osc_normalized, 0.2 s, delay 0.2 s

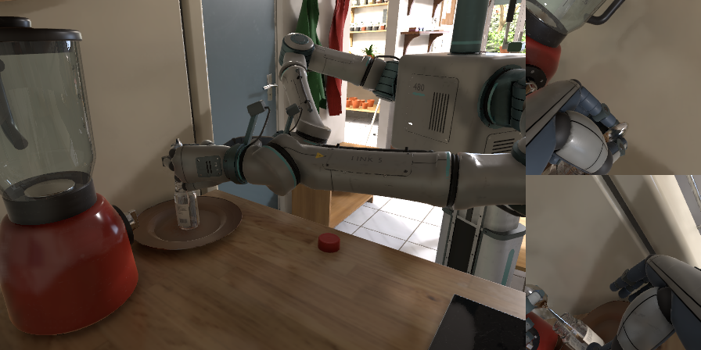R 608 -59 103, 81 52 -27, 54 -84 2, 70, tips 15 5 122, 21 89 123, 4 90 123, -13 90 119, -28 91 104. L 695 0 163, 14 -99 -10, -99 -14 3, 0, tips 16 -40 120, 23 -55 121, 5 -55 121, -8 -29 64, -17 -31 57. Camera 744 640 346, -29 -89 -36, -95 32 -3

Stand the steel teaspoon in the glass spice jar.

[0.000, 0.000, 0.000, 0.000, 0.000, 0.000, -0.50, 0.000, 0.000, 0.000, 0.000, 0.000, 0.000, 0.000, 0.000, 0.000, 0.000, 0.000, 0.000, 0.000, 0.000, 0.000, 0.002, 0.001, -0.066, 0.000, 0.000, 0.000, 1.00, 0.000, 0.000, 0.000, 0.000, 0.000, 0.000, 0.000, 0.000, 0.000, 0.000, 0.000, 0.000, 0.000, 0.000, 0.000]
